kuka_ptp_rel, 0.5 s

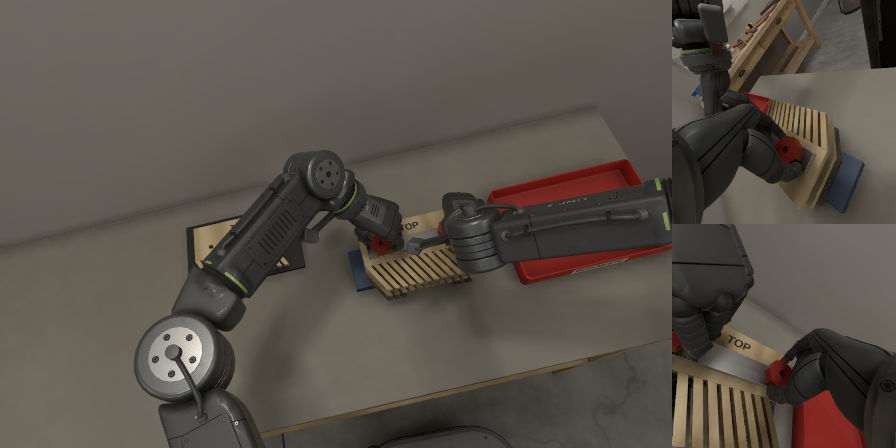R joints 119 19 -127 107 69 -64 109, 542 -62 120, 0 0 -100, 97 -25 0, 19, tips 13 17 104, 13 62 105, 5 37 61, -8 34 55, -18 33 49. L joints 92 26 -97 70 130 -75 -78, 539 58 120, 0 0 -100, 43 90 0, 22, tips 13 -16 104, 13 -63 105, 5 -37 62, -8 -34 55, -18 -33 50. Torso joints 673. Base. Camera 253 107 814, 44 3 -90, -17 -98 -11

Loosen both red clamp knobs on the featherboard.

R: PTP_REL {A1 -0.99, A2 11.43, A3 -0.39, A4 2.02, A5 -2.18, A6 23.74, A7 -39.39}
R: GRIP(0.1)
R: SET_thumb({thumb_x 2.2, thumb_y 24.8, thumb_z -9.4})
R: SET_index({index_x 3.3, index_y -24.9, index_z -9.4})
R: SET_middle({middle_x 0.0, middle_y -0.3, middle_z -4.2})
R: SET_ring({ring_x 0.0, ring_y 0.1, ring_z -1.7})
R: SET_little({little_x 0.2, little_y 0.3, little_z -1.3})
L: PTP_REL {A1 7.54, A2 9.73, A3 -9.91, A4 20.50, A5 -10.64, A6 29.15, A7 42.79}
L: GRIP(1.8)
L: SET_thumb({thumb_x 2.9, thumb_y -31.7, thumb_z -10.7})
L: SET_index({index_x 3.8, index_y 29.9, index_z -10.8})
L: SET_middle({middle_x 0.0, middle_y 0.0, middle_z -4.7})
L: SET_ring({ring_x 0.1, ring_y 0.2, ring_z -3.8})
L: SET_little({little_x 0.7, little_y -0.4, little_z -2.3})
